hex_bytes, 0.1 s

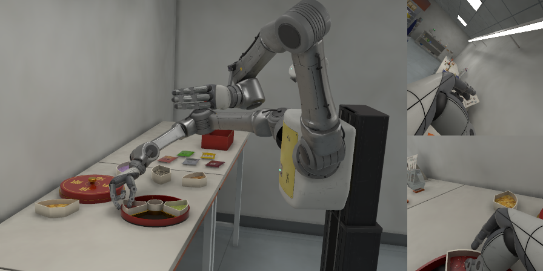R -255 630 1611, 19 76 -63, -97 4 -25, 9, tips 16 32 133, 16 67 135, 7 47 75, -11 43 69. L -60 192 1311, -99 13 -2, 0 14 99, 104, tips 9 10 133, 25 -112 135, 6 -113 135, -11 -113 131. Base. Camera 670, 1 22 97, 100 -4 0

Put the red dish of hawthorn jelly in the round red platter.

8547FA798800800800E618008008008008008008017FA813800800800800800800800800800000800800800800800800800800800800800800800800800
